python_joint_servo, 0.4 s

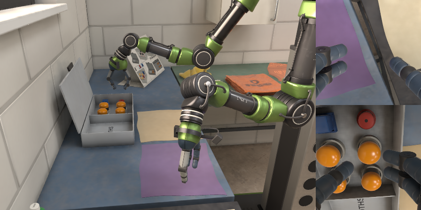R joints 10 26 82 8 -69 169, 682 -314 138, 0 1 -100, -100 -2 0, 35, tips 0 -27 146, 12 26 147, -12 26 147. L joints 12 -2 117 -31 -88 -134, 459 356 119, 0 0 -100, 43 90 0, 52, tips 0 35 146, 12 -34 146, -12 -34 146. Torso joints 668. Base. Camera 588 961 594, -7 -91 -41, -100 8 -1
right.servo_j([0.180, 0.461, 1.428, 0.144, -1.204, 2.942])
right.gripper.move(0.035)
right.move_thumb(0.000, -0.027, 0.146)
right.move_index(0.012, 0.026, 0.147)
right.move_middle(-0.012, 0.026, 0.147)
left.servo_j([0.203, -0.033, 2.034, -0.540, -1.532, -2.331])
left.gripper.move(0.052)
left.move_thumb(0.000, 0.035, 0.146)
left.move_index(0.012, -0.034, 0.146)
left.move_middle(-0.012, -0.034, 0.146)
torso.move(0.668)
base.move(0.000, 0.000, 0.000)

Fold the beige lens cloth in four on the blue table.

right.servo_j([0.180, 0.462, 1.426, 0.145, -1.204, 2.942])
right.gripper.move(0.036)
right.move_index(0.012, 0.026, 0.146)
right.move_middle(-0.012, 0.026, 0.146)
left.servo_j([0.152, 0.030, 1.963, -0.561, -1.549, -2.287])
left.gripper.move(0.053)
base.move(-0.024, 0.013, 0.000)
